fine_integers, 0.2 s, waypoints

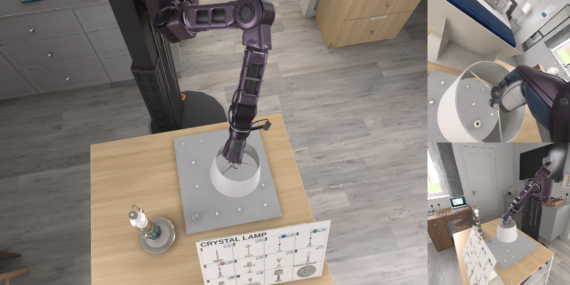R 327 -535 269, 1 0 -100, -20 -98 0, 10, tips 13 23 104, 13 54 104, 6 37 55, -8 34 50, -18 34 45. Base. Camera 324 -924 1248, -8 42 -91, 99 12 -3
32695,-53504,26895,31252,-3095,89,951,1292,2336,10378,1276,5395,10433,558,3699,5542,-825,3435,5008,-1808,3387,4498,0,0,0

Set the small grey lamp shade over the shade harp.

30124,-56265,31156,31288,-2813,71,0,1299,2644,10281,1295,5080,10353,547,3698,5613,-829,3445,4999,-1787,3390,4486,-5,0,0
